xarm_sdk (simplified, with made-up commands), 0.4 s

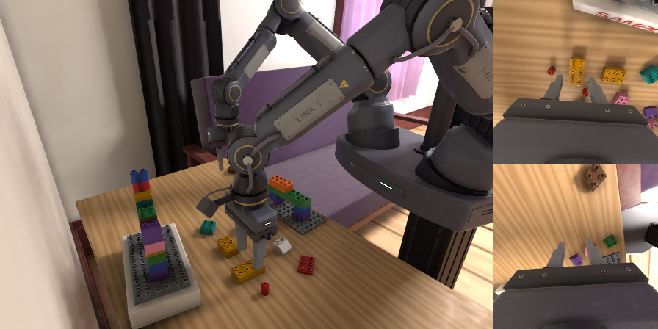R 520 -219 84, 0 0 -100, -100 -2 0, 41. L 577 137 55, 0 0 -100, 23 -97 0, 50. Base. Camera 721 558 455, -29 -86 -42, -95 32 -1
right.set_servo_cartesian([519.9, -219.5, 84.4, -179.9, 0.1, -88.8])
right.set_gripper_position(314)
left.set_servo_cartesian([577.4, 137.0, 54.8, 180.0, 0.2, 13.3])
left.set_gripper_position(383)
base.move(0.0, 0.0, 0.0)

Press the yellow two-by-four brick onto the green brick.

right.set_servo_cartesian([520.1, -219.5, 84.2, -179.9, 0.1, -88.8])
left.set_servo_cartesian([580.6, 136.7, 31.4, 179.9, 0.2, 13.2])
base.move(0.0, -0.1, 0.0)
